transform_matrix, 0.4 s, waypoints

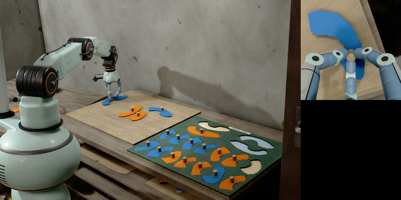R 617 352 37, 4 3 -100, 85 52 5, 12, tips 0 -14 146, 13 7 146, -12 7 147. Base. Camera -719 -1339 817, 65 67 -36, 70 -71 -6
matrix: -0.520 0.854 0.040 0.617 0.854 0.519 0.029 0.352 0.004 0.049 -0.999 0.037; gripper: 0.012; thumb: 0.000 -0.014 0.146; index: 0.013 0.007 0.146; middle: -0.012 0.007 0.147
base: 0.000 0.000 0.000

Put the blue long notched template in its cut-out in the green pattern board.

matrix: -0.519 0.854 0.041 0.617 0.854 0.519 0.029 0.352 0.003 0.050 -0.999 0.053; gripper: 0.000; thumb: 0.000 -0.004 0.141; index: 0.000 0.000 0.139; middle: 0.002 -0.001 0.139
base: 0.000 0.001 0.000
